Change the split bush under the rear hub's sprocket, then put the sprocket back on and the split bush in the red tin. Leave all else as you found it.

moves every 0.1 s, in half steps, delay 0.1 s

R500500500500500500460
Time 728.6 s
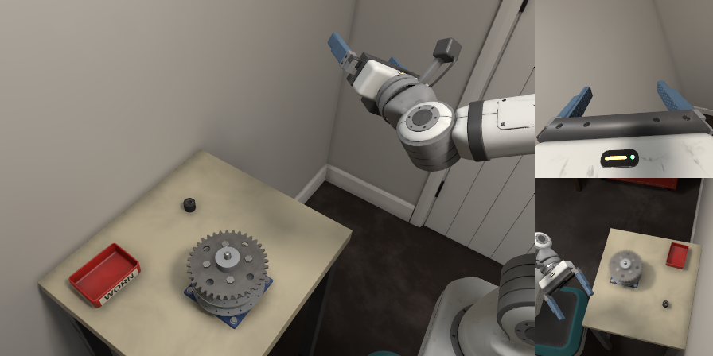C547 R537603416479507597589543516110e627561324

R496506495500498497460
R488516486496496495460
R475532470493490490460
R461550452490482483500
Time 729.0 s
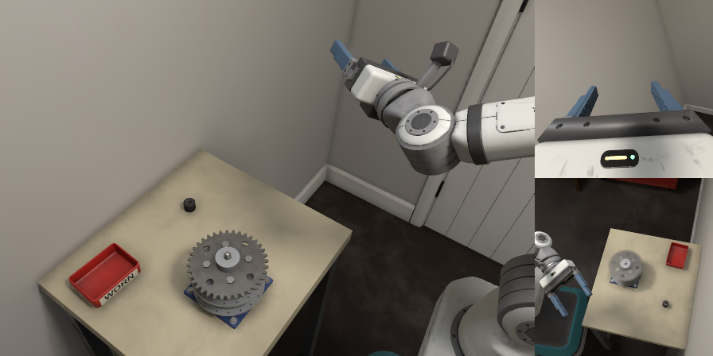C547 R535605414477509597590541517085e627561324

R451564438488478479500
R447572430487476476500
R444576428486476475500
R444576428486474475500
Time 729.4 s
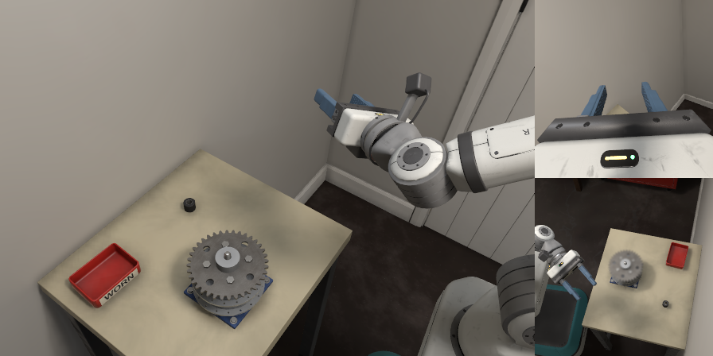C547 R524621399464524590592527530058e624560330

R444576428484474474500
R445576426484474474500
R445574426485476477500
R445576426485476477500
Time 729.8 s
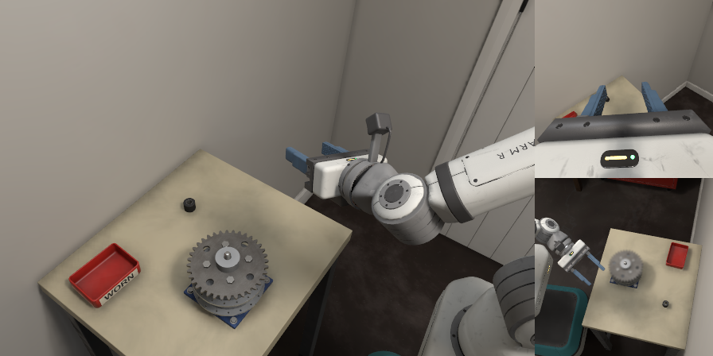C547 R514635385455538581589515542058e618558333

R446576427484474474500
R448574426484474474500
R449572427485476477500
R451570431486476478500
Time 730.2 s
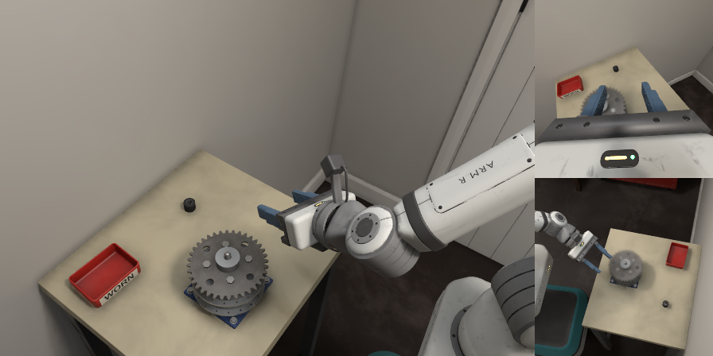C547 R502652368450556566581504558058e601557334

R461556445488480482500
R475536463492486487500
R486518478495492494500
hold
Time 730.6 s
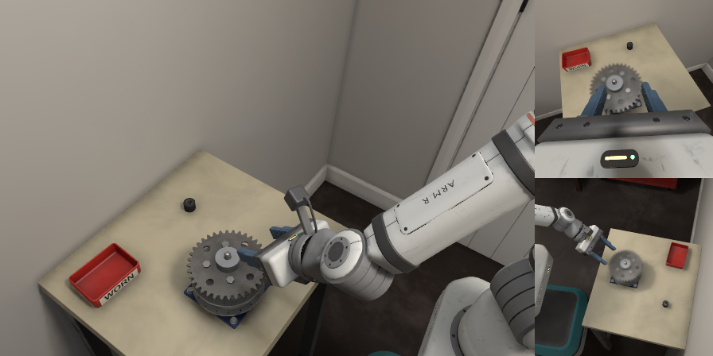C547 R496661359450565557575500566058e592558333

R500502500498500499500
hold
hold
R497502500
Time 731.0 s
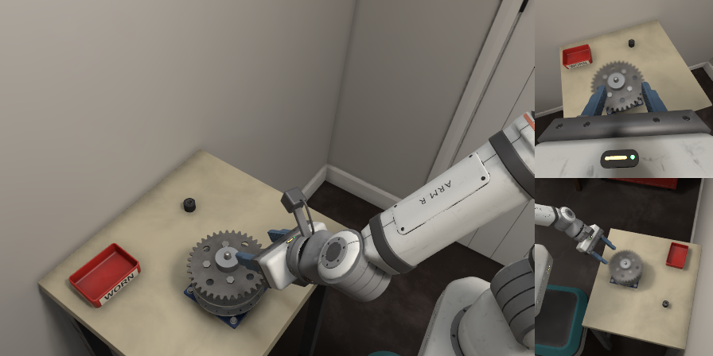C547 R496661359450565557575500566058e592558333

R492510501
R481524506
R465544512
R450562518
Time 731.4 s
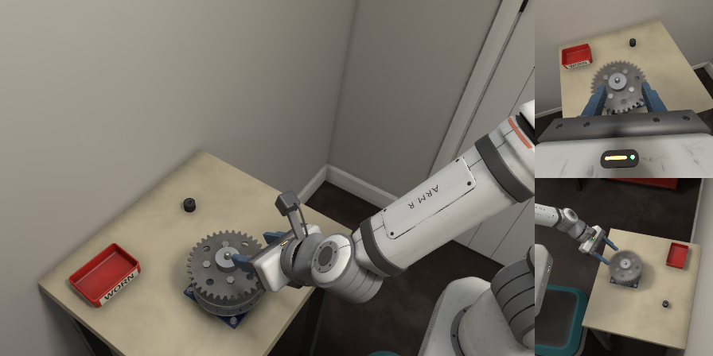C547 R493665360450565557575500566058e588558333

R451564524
R460554528
R474534523
R484522516
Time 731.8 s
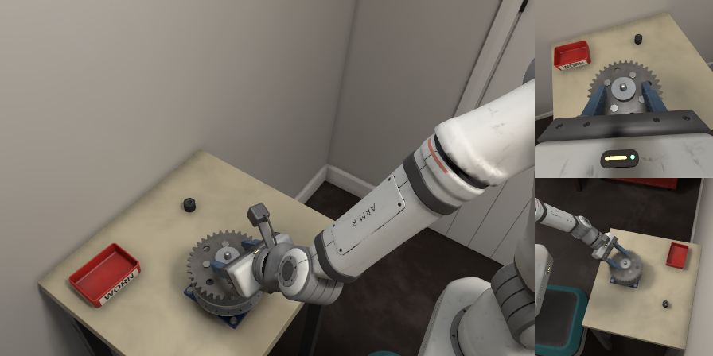C547 R484677365450566557575500566058e570563333

R493510507
hold
hold
R502498501500500500460
R502498501500500500460
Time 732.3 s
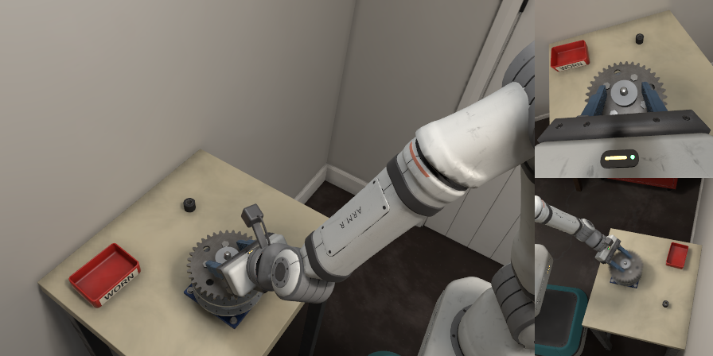C547 R482679366450565557575500566058e566564334

R500500500500500500460
R500500500500500500460
R500500500500500500460
R500500500500500500490
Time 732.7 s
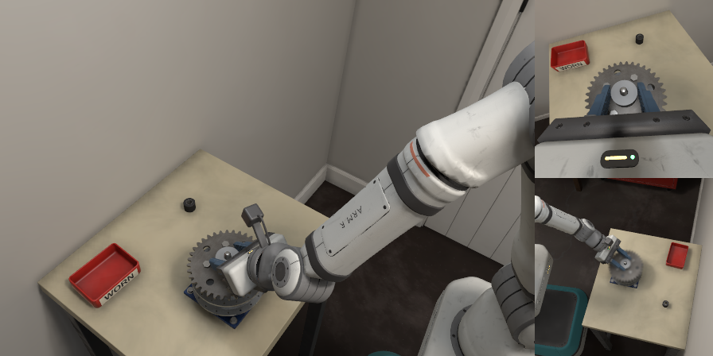C547 R482679366450565557575500566044e566564334

R500496500500500500490
R500482500500500500490
R500464500
R500444500
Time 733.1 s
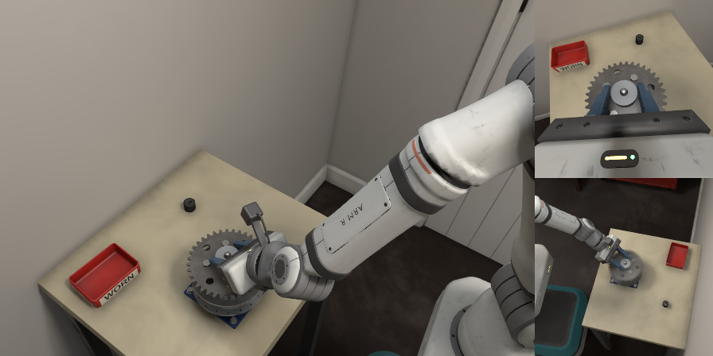C547 R482676366450566557575500566044e569563334

R502434504
R511434523502500501500
R521448547
R532480575
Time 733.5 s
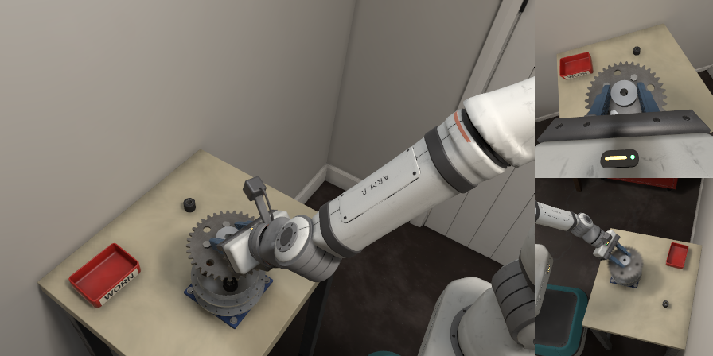C547 R484664371450566557575500566044e580560336

R537508593
R542522599
R542528596
R541540591
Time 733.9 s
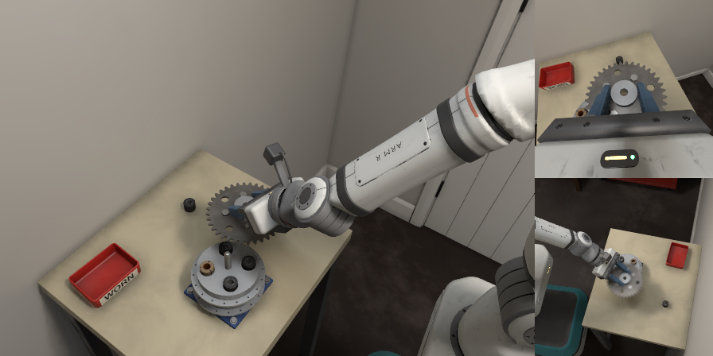C547 R491667389450565556575500567044e582560339

R535558584
R528578567
R521590550
R512588528
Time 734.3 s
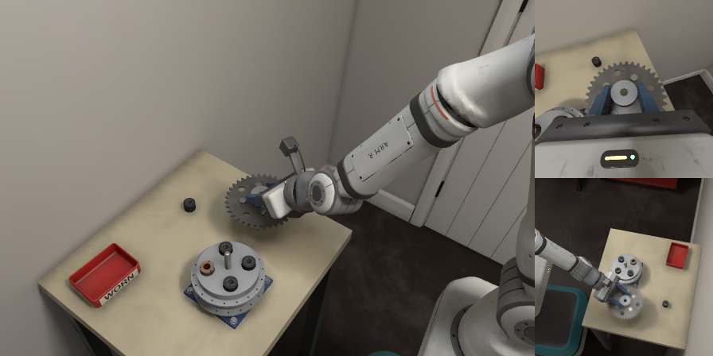C547 R497680405450565556575500566044e575562348

R506576512
R503554502
R503532500
R501514498
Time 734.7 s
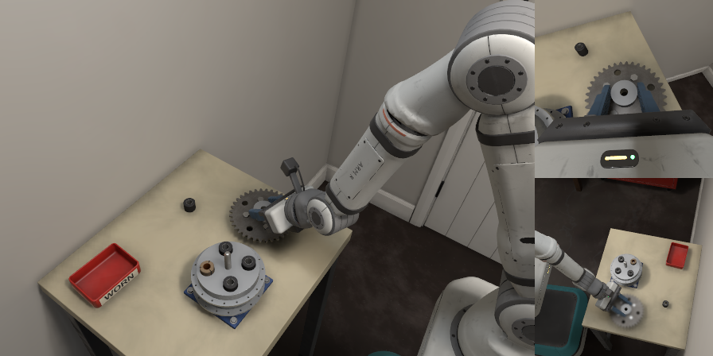C547 R498696408450565557575500566044e560570358

hold
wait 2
R500502500500500500512
hold
hold
